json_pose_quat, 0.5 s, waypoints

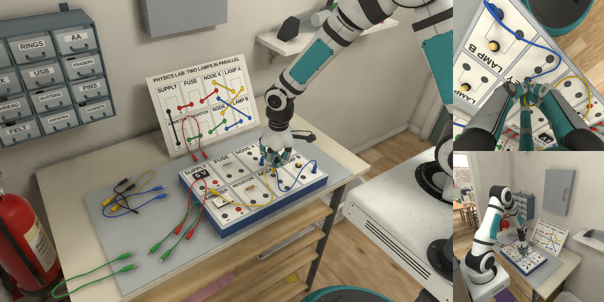R 468 155 108, -1 -5 -100, 17 98 -5, 5, tips 0 -10 147, 5 -1 145, 0 8 145, -12 4 146, -10 -10 147. Base. Camera -129 710 811, 66 -41 -63, -52 -85 1
{"arm": {"position": [0.468, 0.155, 0.108], "rotation": [0.003, -0.084, -0.996, 0.027], "gripper": 0.005, "thumb": [0.000, -0.010, 0.147], "index": [0.005, -0.001, 0.145], "middle": [0.000, 0.008, 0.145], "ring": [-0.012, 0.004, 0.146], "little": [-0.010, -0.010, 0.147]}, "base": [0.000, 0.000, 0.000]}

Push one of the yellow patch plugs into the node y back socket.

{"arm": {"position": [0.468, 0.154, 0.108], "gripper": 0.000, "thumb": [0.000, -0.005, 0.145], "index": [-0.004, 0.002, 0.139], "middle": [0.003, 0.005, 0.145], "ring": [0.005, 0.004, 0.143], "little": [-0.004, 0.001, 0.144]}}
